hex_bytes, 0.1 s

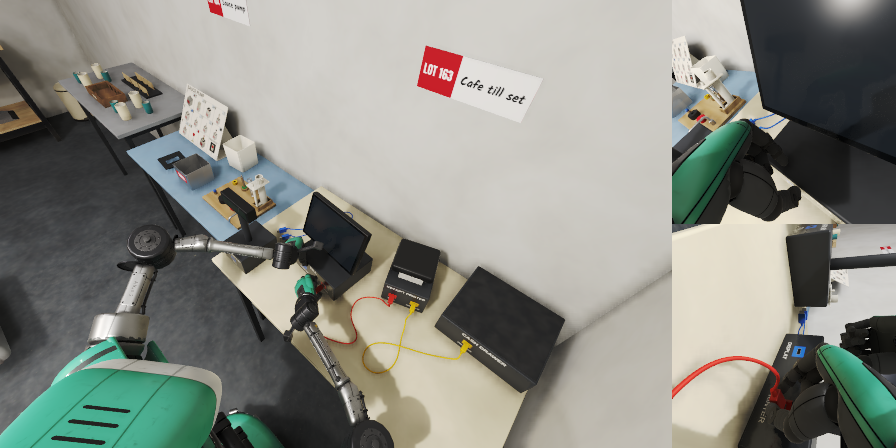R -45 917 531, 52 70 49, -67 -2 74, 7, tips 21 32 123, 16 63 125, 7 46 63, -10 43 56, -22 41 51. L -90 864 625, 26 96 9, 18 4 -98, 15, tips 15 -26 125, 15 -69 125, 6 -43 74, -10 -40 66, -22 -39 59. Base. Camera 963, 2 74 68, 100 -2 0

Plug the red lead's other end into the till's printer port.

8228077DC80A7F57FFEE07D87F48077F980F8028017FD8428067FB8378047F3833800800800800800800DE3800800800800800800800800800800800800800800800800800800
